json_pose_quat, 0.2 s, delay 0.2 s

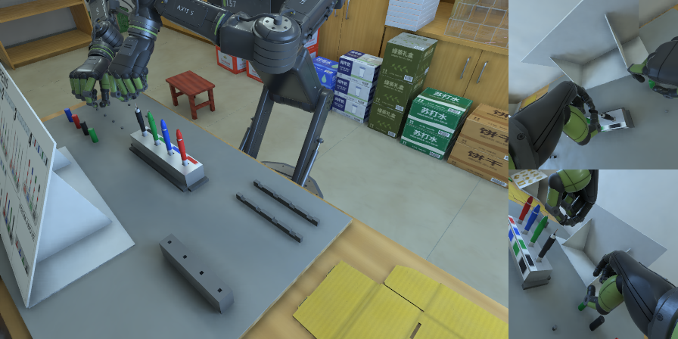R 517 -181 924, 45 25 -85, 75 41 52, 10, tips 18 29 106, 18 65 108, 6 43 74, -10 40 66, -22 39 59. L 491 -54 976, 0 0 -100, -100 -7 0, 1, tips 18 -34 106, 19 -56 108, 6 -44 65, -10 -42 58, -21 -41 53. Base. Camera 917 565 1361, -62 -42 -66, -54 84 -3
{"right": {"position": [0.517, -0.181, 0.924], "rotation": [0.135, 0.491, 0.829, 0.233], "gripper": 0.010, "thumb": [0.018, 0.029, 0.106], "index": [0.018, 0.065, 0.108], "middle": [0.006, 0.043, 0.074], "ring": [-0.010, 0.040, 0.066], "little": [-0.022, 0.039, 0.059]}, "left": {"position": [0.491, -0.054, 0.976], "rotation": [0.002, 0.731, -0.682, -0.001], "gripper": 0.001, "thumb": [0.018, -0.034, 0.106], "index": [0.019, -0.056, 0.108], "middle": [0.006, -0.044, 0.065], "ring": [-0.010, -0.042, 0.058], "little": [-0.021, -0.041, 0.053]}, "base": [0.000, 0.000, 0.000]}

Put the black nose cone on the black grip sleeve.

{"right": {"position": [0.517, -0.182, 0.924], "thumb": [0.019, 0.028, 0.106], "little": [-0.021, 0.038, 0.059]}, "left": {"position": [0.493, -0.054, 0.963], "rotation": [-0.001, 0.731, -0.682, 0.014], "gripper": 0.000, "thumb": [0.018, -0.037, 0.105], "index": [0.020, -0.053, 0.106]}}
